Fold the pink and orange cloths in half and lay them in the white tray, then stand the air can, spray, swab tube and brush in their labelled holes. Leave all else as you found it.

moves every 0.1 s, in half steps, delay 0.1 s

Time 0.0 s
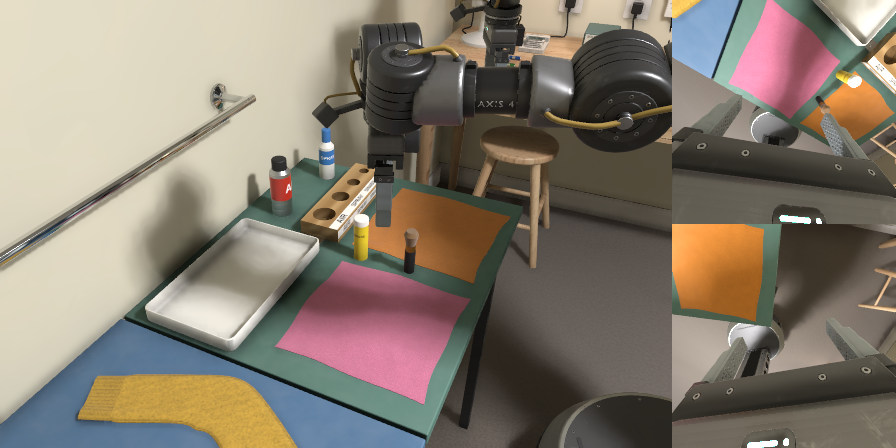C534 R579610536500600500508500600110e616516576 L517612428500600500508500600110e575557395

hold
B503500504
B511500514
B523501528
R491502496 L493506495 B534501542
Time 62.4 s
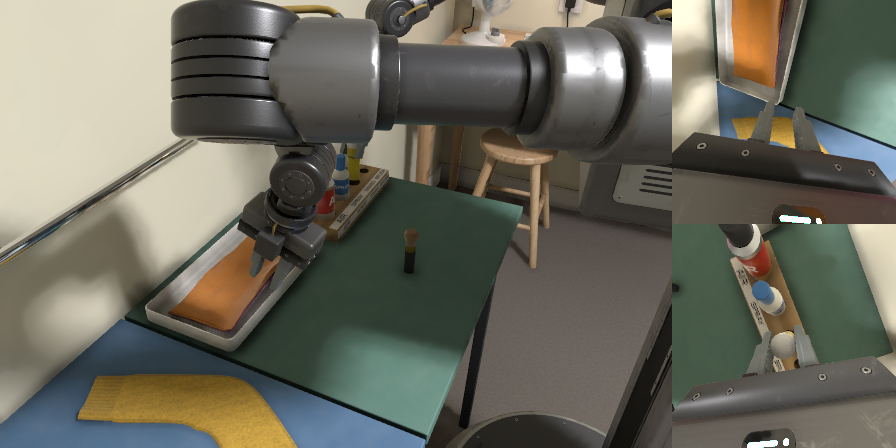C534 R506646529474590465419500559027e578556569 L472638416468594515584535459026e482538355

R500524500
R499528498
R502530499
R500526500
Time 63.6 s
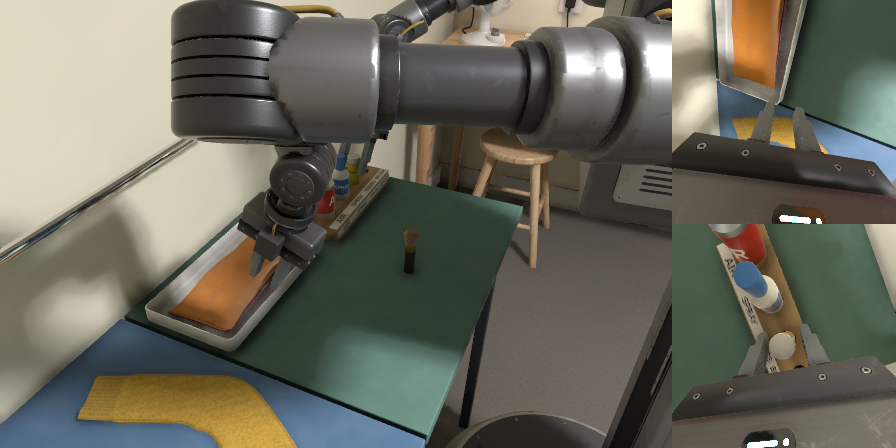C534 R506655529474590465419500559046e576561567 L472638416468594515584535459026e482538355

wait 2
R504492503
R506480506
R511460512
R516446512
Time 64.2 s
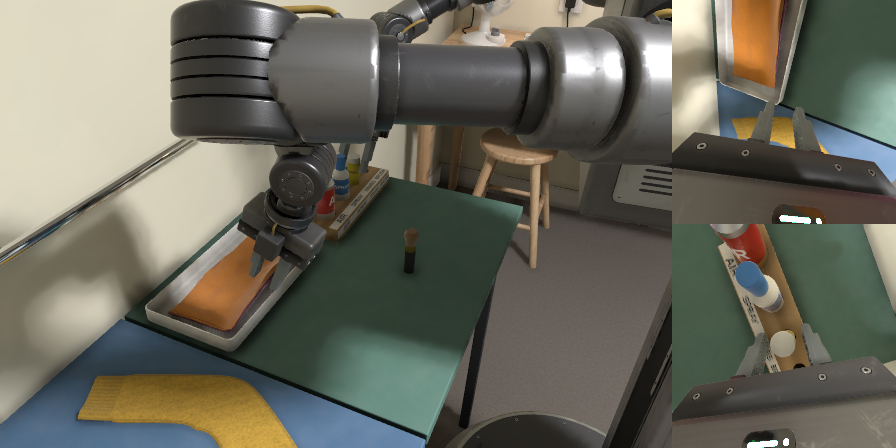C534 R507653529474590465419500559046e577560568 L472638416468594515584535459026e482538355

R522436499498500501500
R527434478497500502500
R532446447493500504500
R536462422491500505500e522488511
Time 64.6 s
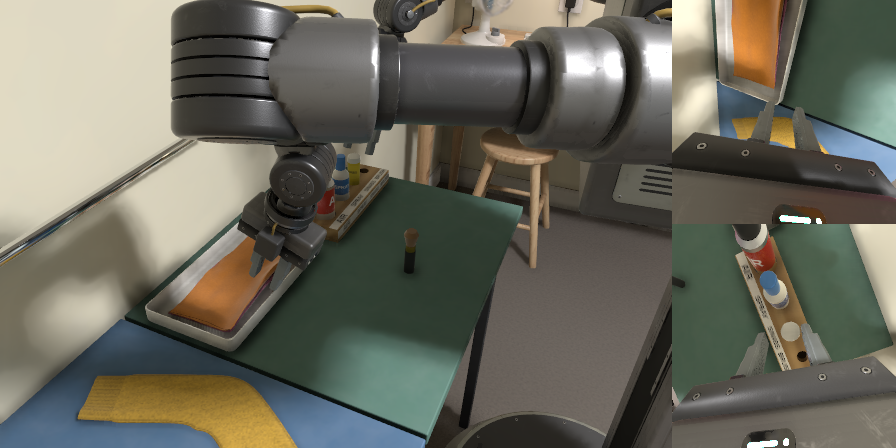C534 R511641529474590464420500559046e583554572 L472638416468594515584535459026e482538355

R542478403490498506500
R544488395491498508503
R544494390489500509500
R545498389488500507500
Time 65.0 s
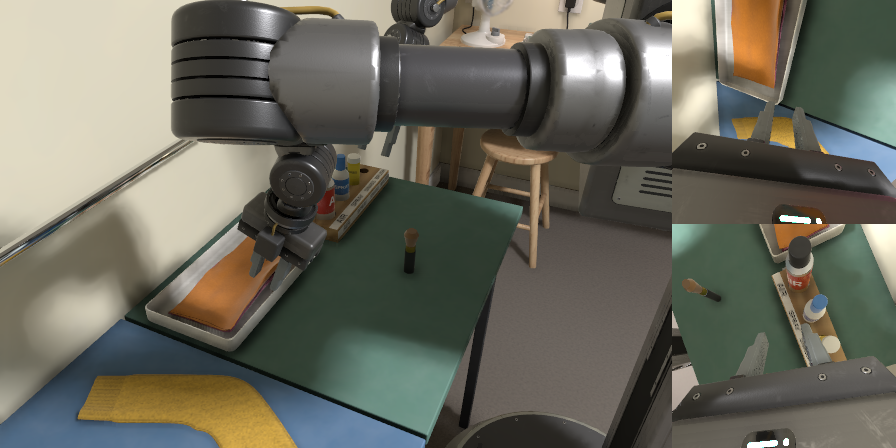C534 R518636512470586459419500559046e587554573 L472638416468594515584535459026e482538355

R544498390488500507500
R544498390488500507500
R542502391491500508500e471538482
R541508394491500508500e466544476
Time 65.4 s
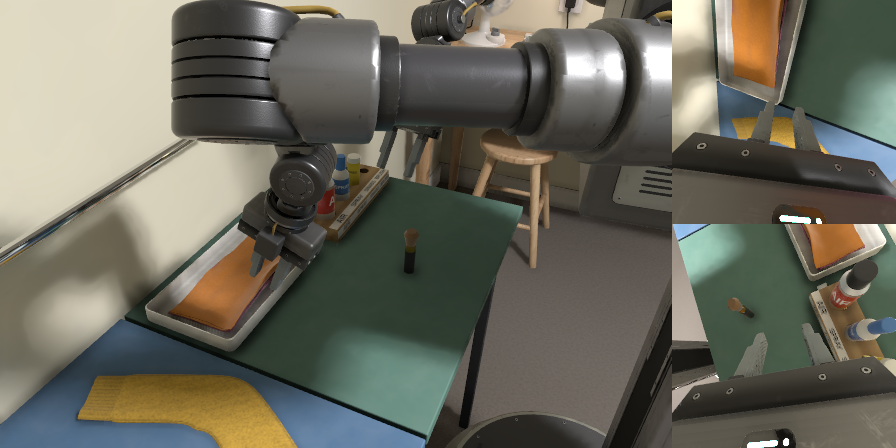C534 R527635490466581453419500559049e585560572 L472638416468594515584535459026e482538355

R538516405491498508500e469550474
R534520421491500505500
R524520445493500504500
R515516466
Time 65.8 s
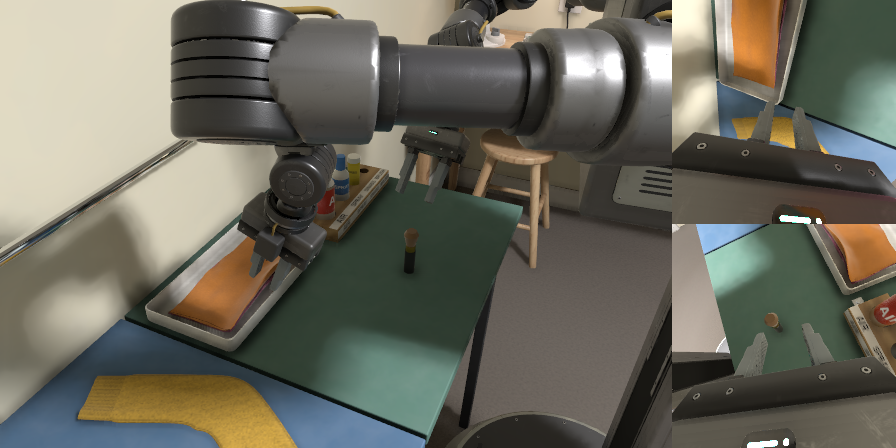C534 R535638471462577448419500559049e579569567 L472638416468594515584535459026e482538355

R507510484
hold
hold
R500500500
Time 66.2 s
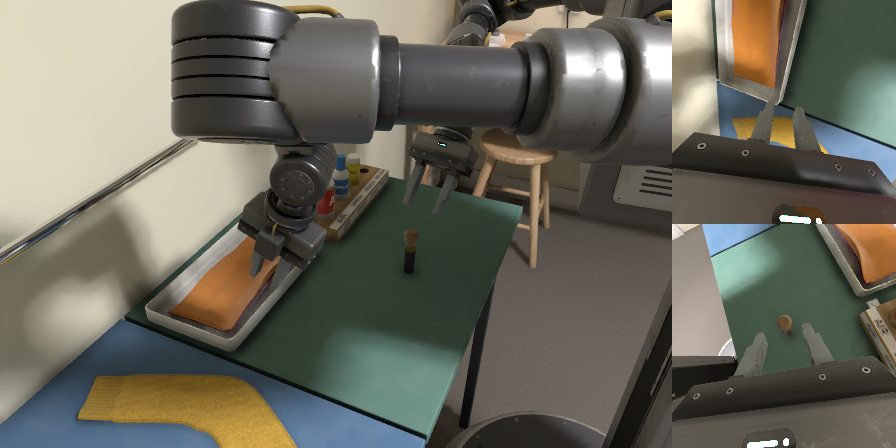C534 R537640467461575447419500559049e578574565 L472638416468594515584535459026e482538355

hold
R499506498
R497516495
R491532489
R486550483
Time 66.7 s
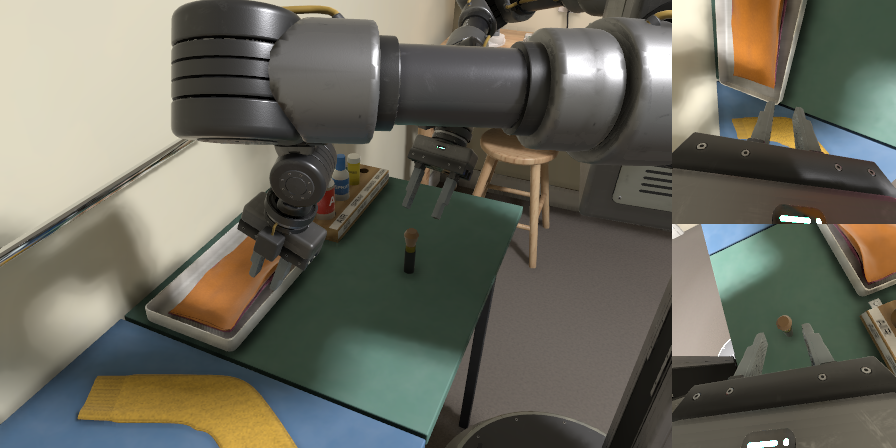C534 R536643466461576447419500559049e578575564 L472638416468594515584535459026e482538355

R484560479
R485562478
R487556482
R488546484
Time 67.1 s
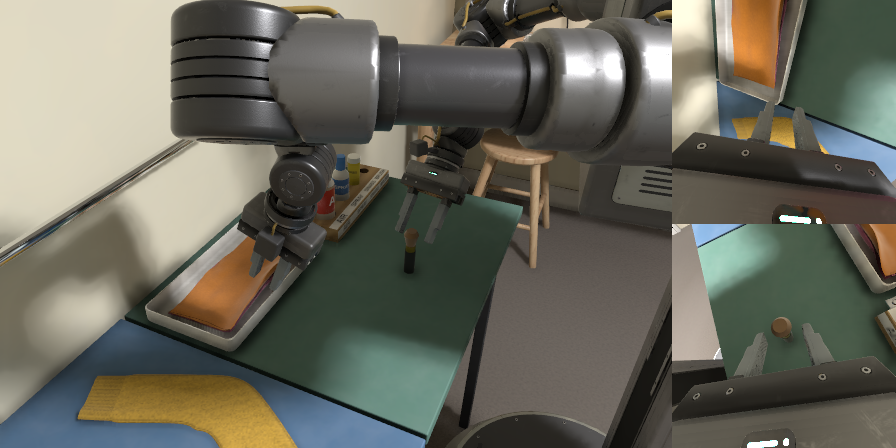C534 R533654462462575447419500559049e577584560 L472638416468594515584535459026e482538355

R490534487e496522484
R493522492e497512490
R496512497e500506496
R499506498e499504498
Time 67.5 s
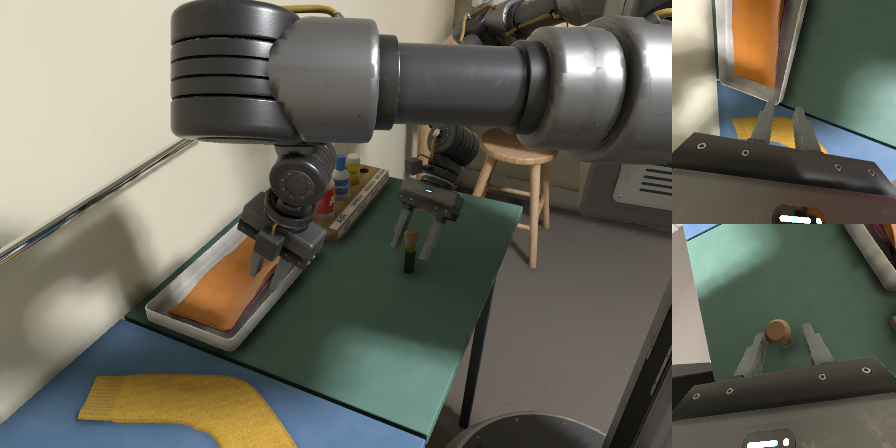C534 R531660460461575447419500559049e576589556 L472638416468594515584535459026e482538355

hold
hold
R500498500498500501460
hold
hold
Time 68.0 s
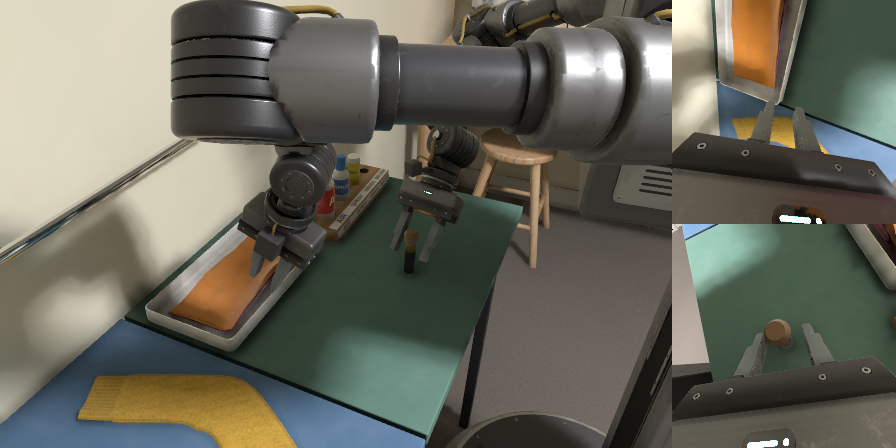C534 R531661460461575447419500559049e576590556 L472638416468594515584535459026e482538355

hold
hold
hold
hold
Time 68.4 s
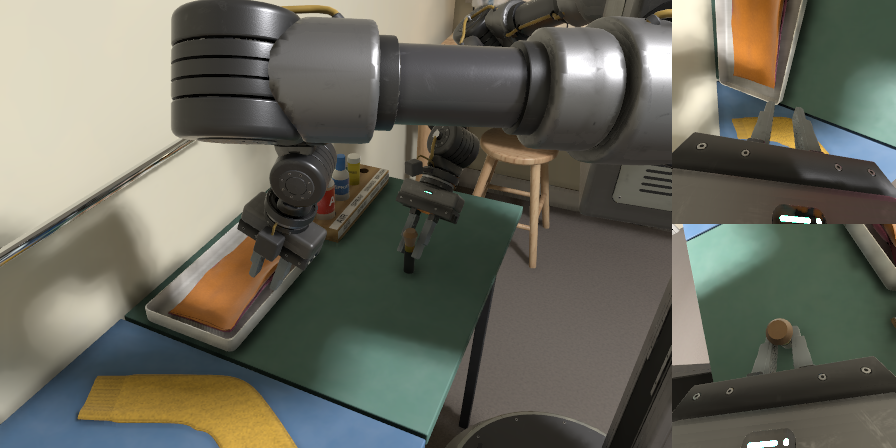C534 R531661460461575446419500559019e577590556 L472638416468594515584535459026e482538355

hold
R502490499
R502478499
R501460502
R501446506
R502440524
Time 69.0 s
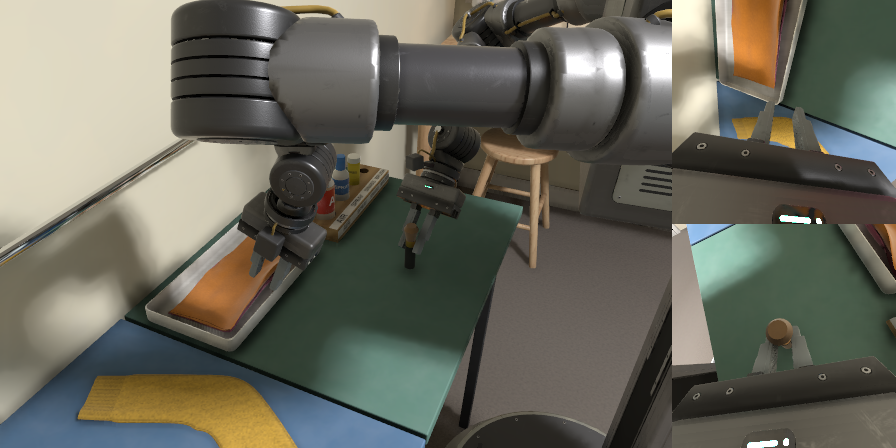C534 R531657460461575446419500559019e576588557 L472638416468594515584535459026e482538355

R507446544
R512464569e543444547
R512480590
R506492604
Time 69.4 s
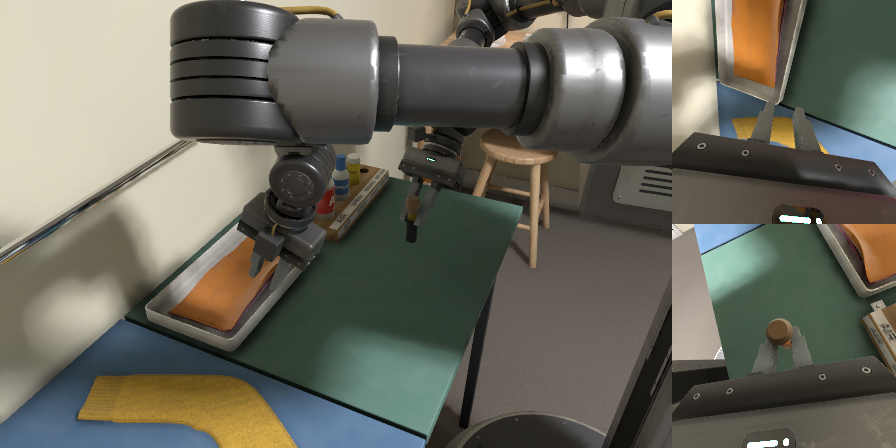C534 R533647468461575447419500559019e579578564 L472638416468594516584535459026e482538355

R499498613
R489500614
R482500614
R474498613
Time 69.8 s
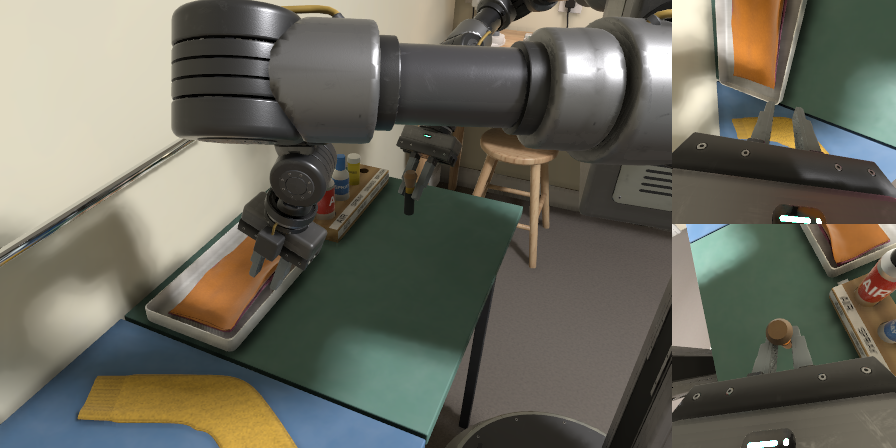C534 R533646489461575446419500559019e595570573 L472638416468594515584535459026e482538355

R472500610e531466515
R468500610502500499500
R462500608
R455500608
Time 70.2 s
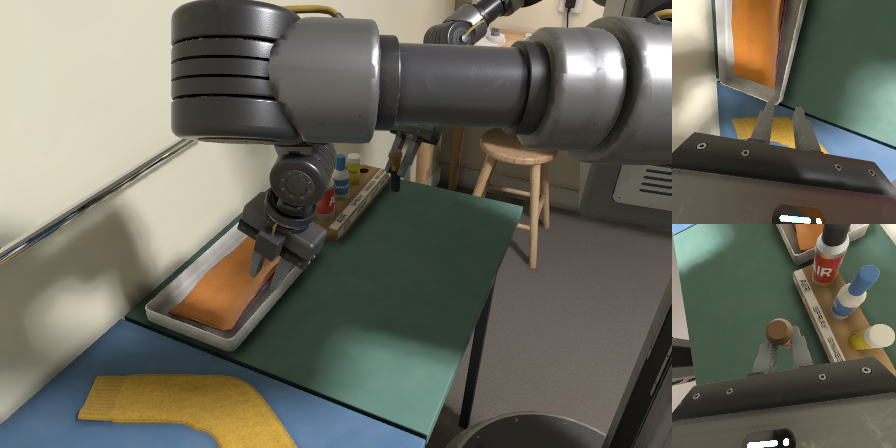C534 R527645511461575446419500559019e602564576 L472638416468594515584535459026e482538355

R452500605
R451502596
R457508586
R467514567
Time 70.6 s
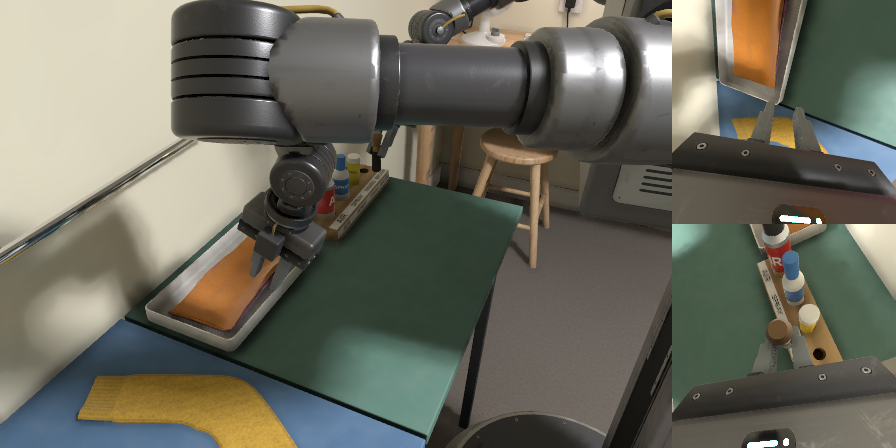C534 R518646532462575446419501559019e600562576 L472638416468594515584535459026e482538355

R478518547
R488518523
R494514510
R498508501
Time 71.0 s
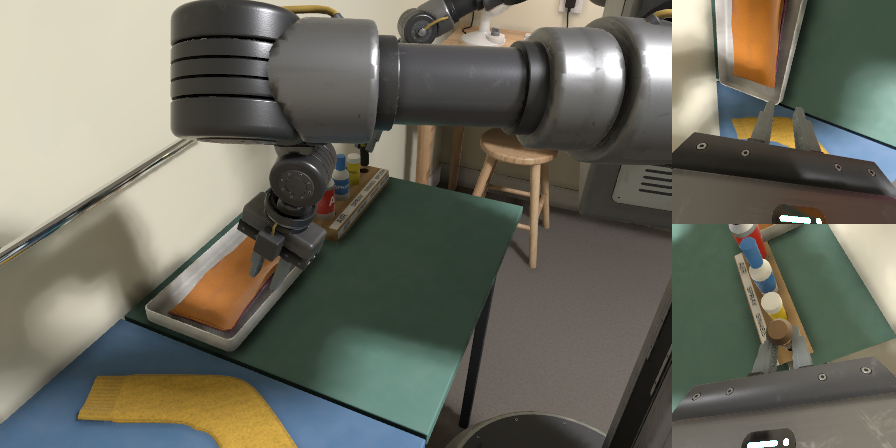C534 R513649542462575446419501559019e595563575 L472638416468594515584535459026e482538355

hold
hold
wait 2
R502502499
R503504501
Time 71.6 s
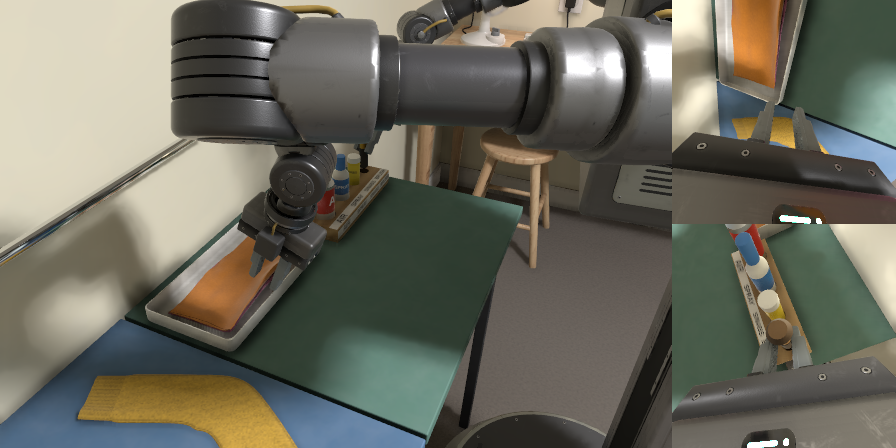C534 R513650542461575447419500559019e595564574 L472638416468594515584535459026e482538355

R503508501
R500512500
R499518498
R500522500
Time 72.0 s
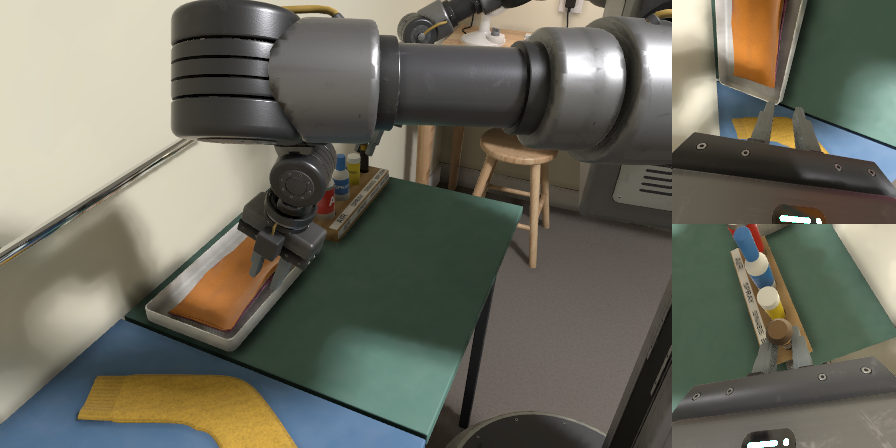C534 R513651542462575447419500559019e595564574 L472638416468594515584535459026e482538355

R500528500
R500530500
R500528500
R500520500
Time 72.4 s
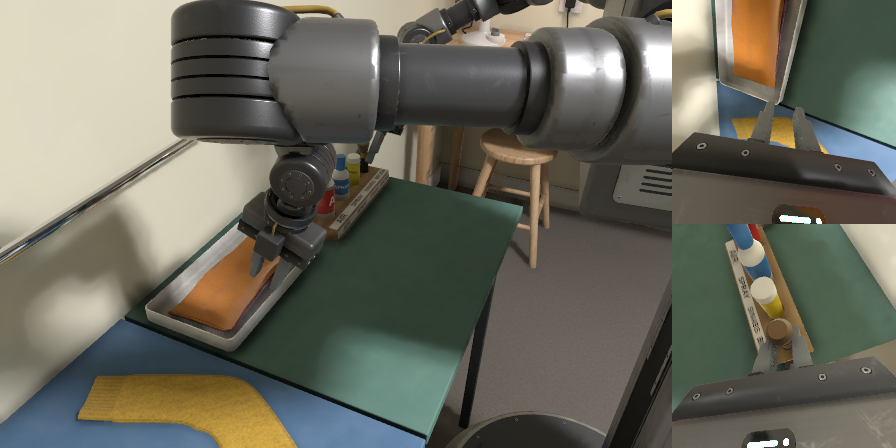C534 R513657542462575447419501559019e593568573 L472638416468594515584535459026e482538355

hold
R500502500
hold
hold
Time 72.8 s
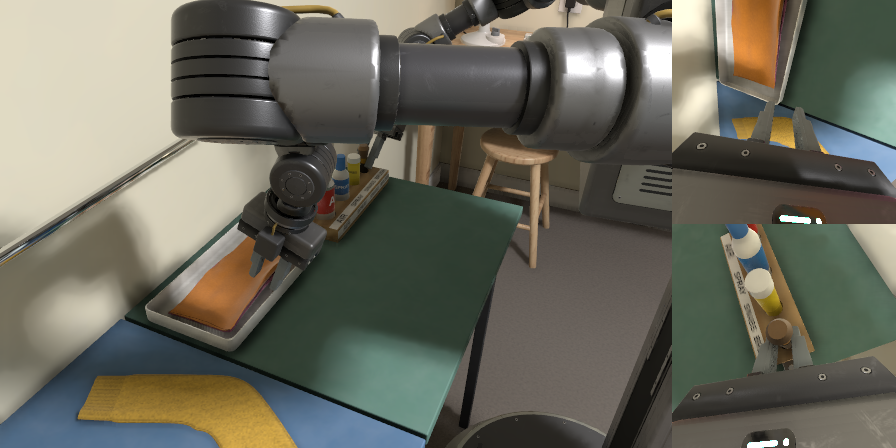C534 R513659542461575447419500559019e592569572 L472638416468594515584535459026e482538355

R500502500500500500523
hold
hold
hold
hold
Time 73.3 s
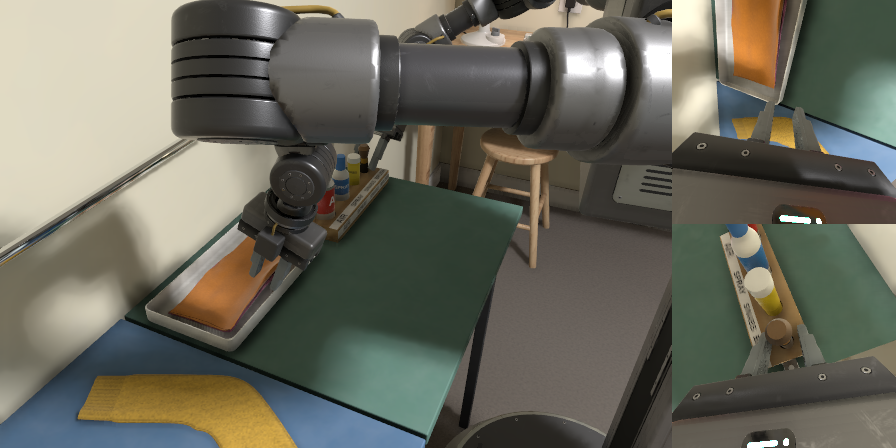C534 R513659542461575447419500559042e592569572 L472638416468594515584535459026e482538355

hold
hold
hold
hold
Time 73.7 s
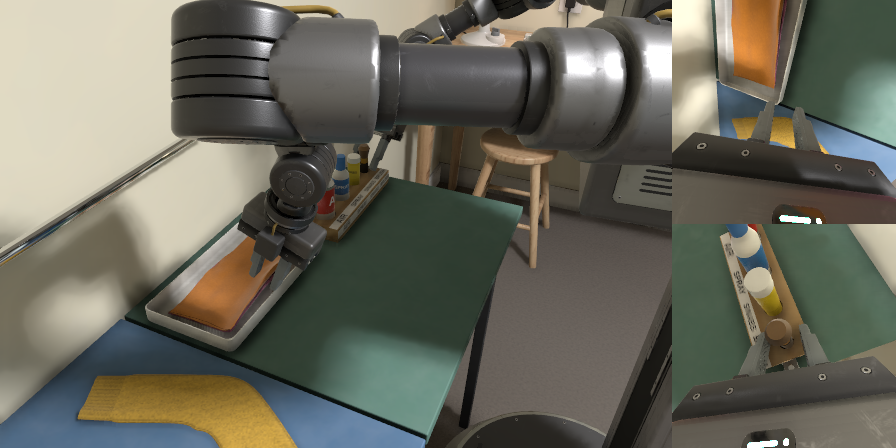C534 R513659542461575447419500559042e592569572 L472638416468594515584535459026e482538355

hold
R504490503
R507478508
R511460515e514468513
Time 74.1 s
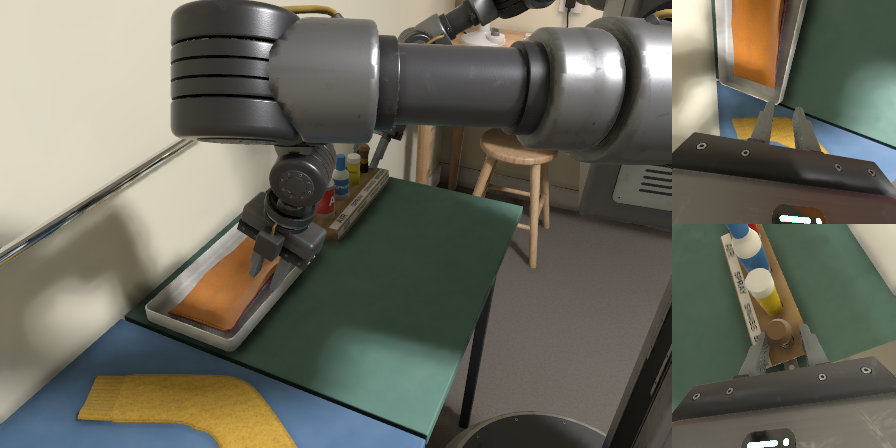C534 R513658543461575447419500559042e593569572 L472638416468594515584535459026e482538355

R514444520
R520428523
R526418522
R533414514
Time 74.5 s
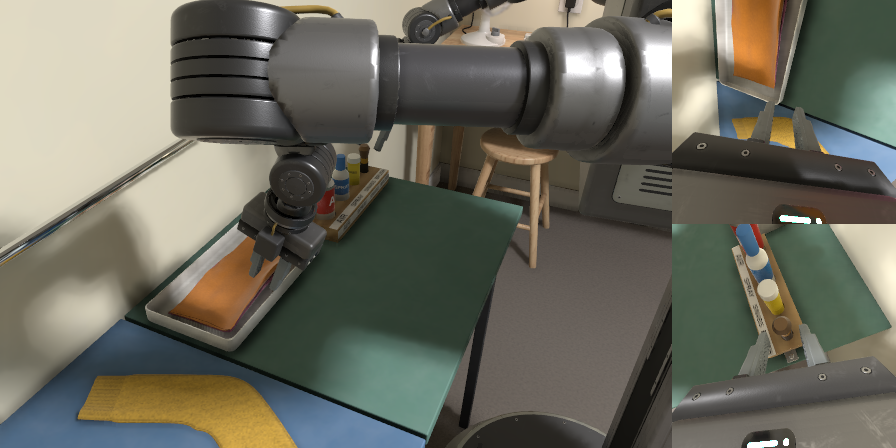C534 R516647547461575447419500559042e597562575 L472638416468594515584535459026e482538355

R539420503
R542430493
R538440486
R529456486
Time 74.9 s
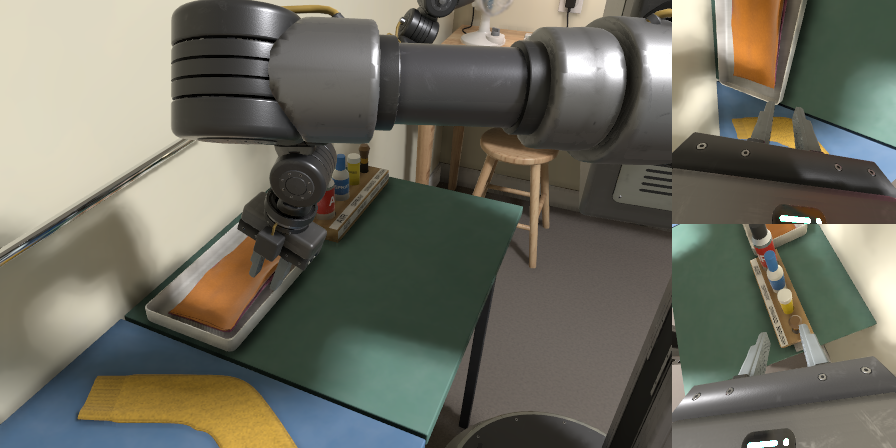C534 R524632547461575447419500559042e608554578 L472638416468594515584535459026e482538355

R520472491
R510488494
hold
hold
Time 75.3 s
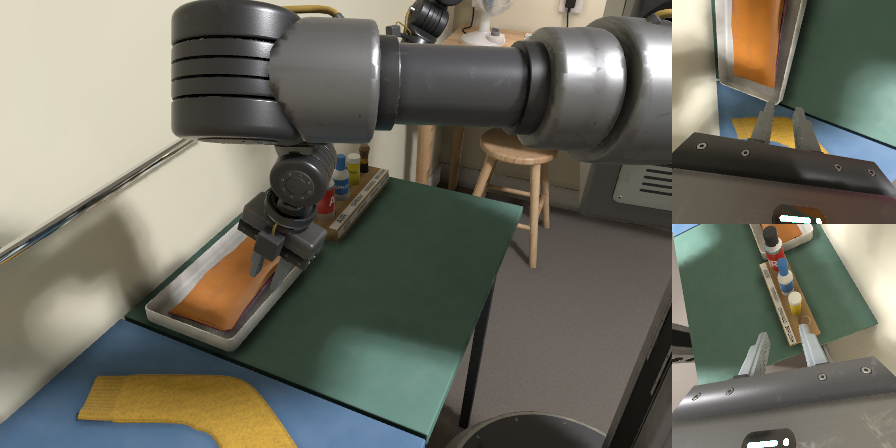C534 R528627545461575447419500559042e614551579 L472638416468594515584535459026e482538355

hold
R500498500
hold
hold
hold
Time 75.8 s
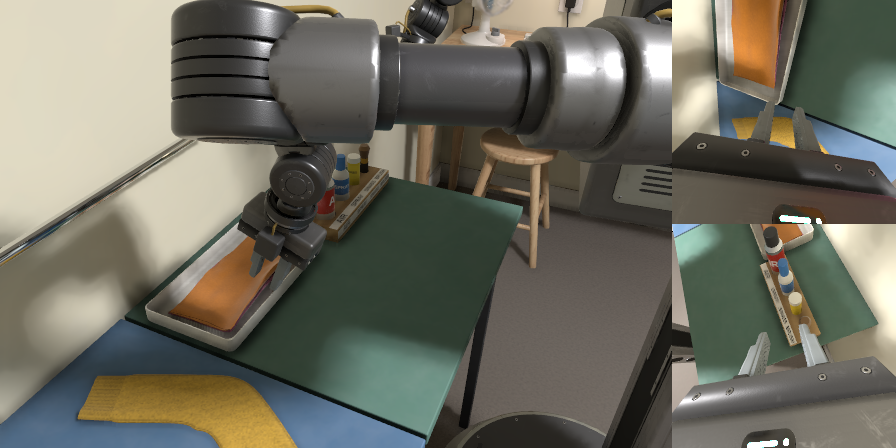C534 R527627545461575447419500559042e614551579 L472638416468594515584535459026e482538355

hold
R500500500
hold
hold
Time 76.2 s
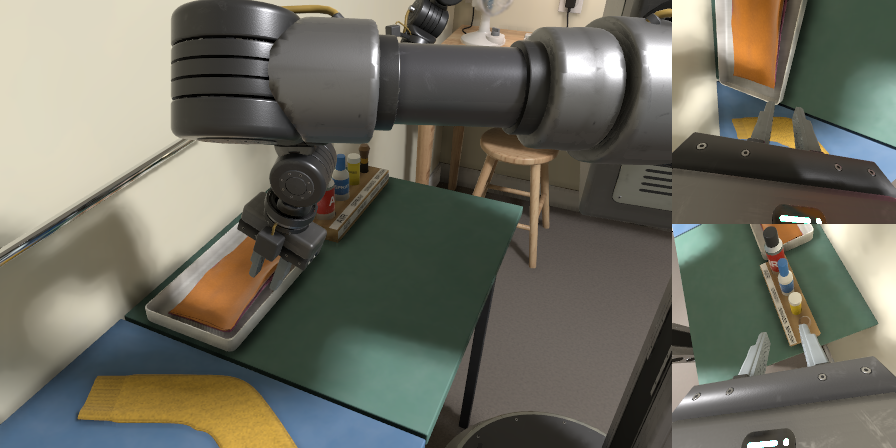C534 R527627546461575447419500559042e614551579 L472638416468594515584535459026e482538355

hold
hold
hold
hold
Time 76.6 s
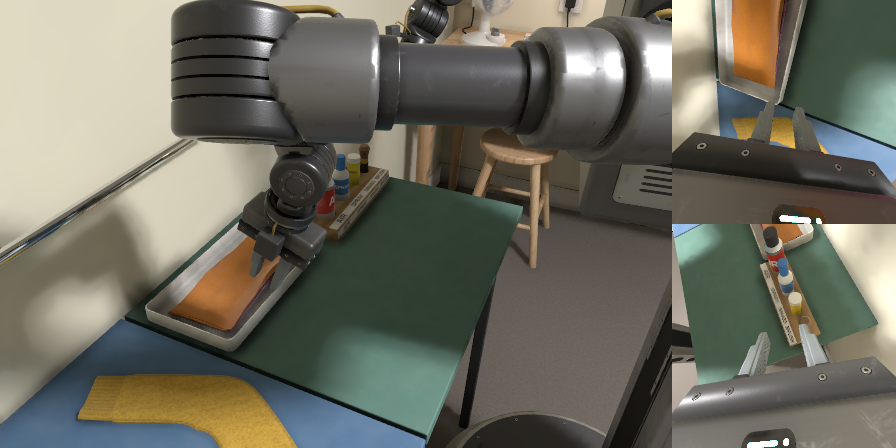C534 R527627546461575447419500559042e614551579 L472638416468594515584535459026e482538355

done
